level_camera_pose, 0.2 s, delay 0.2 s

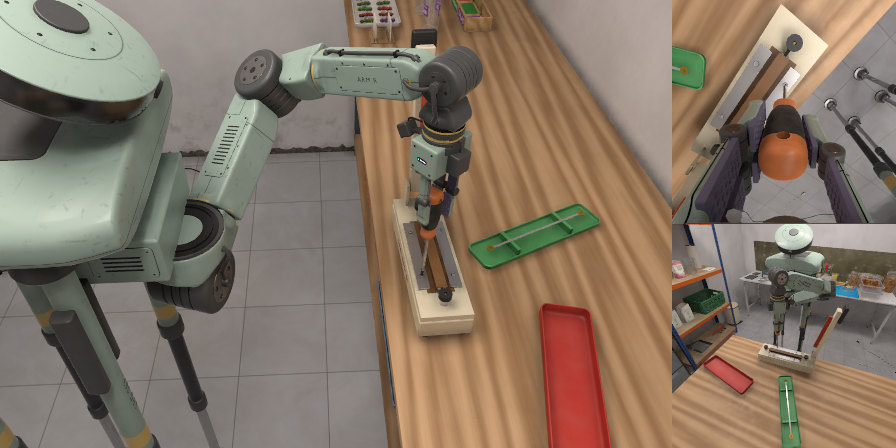R 154 654 744, 0 100 0, -75 0 -66, 31. Base. Camera 889, -1 68 73, 100 1 0
R538663436500600500425500434031 B500500500

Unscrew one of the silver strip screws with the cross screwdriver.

R538664437500600500506500400022
